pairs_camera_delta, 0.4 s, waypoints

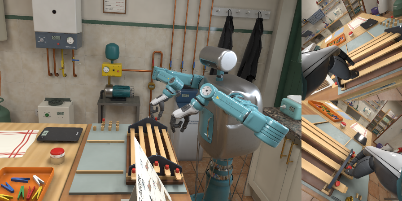R 31 97 1410, -4 99 14, -99 -3 -10, 2, tips 16 36 124, 16 61 125, 7 45 63. L 124 132 1134, -10 88 47, 97 -2 24, 12, tips 15 -28 125, 15 -66 126, 7 -44 74. Base. Camera 1516, 6 -95 -31

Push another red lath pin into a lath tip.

R: position x=-2 y=+14 z=+4 grip=-2 thumb thumb_x=+0 thumb_y=+5 thumb_z=-2 index index_x=+0 index_y=-4 index_z=-1 middle middle_x=+0 middle_y=+0 middle_z=+2 | L: grip=+1 thumb thumb_x=+0 thumb_y=+0 thumb_z=+0 index index_x=+0 index_y=-1 index_z=+0 middle middle_x=+0 middle_y=+0 middle_z=+0 | base forward=+0 left=+0 turn_left=+0.0
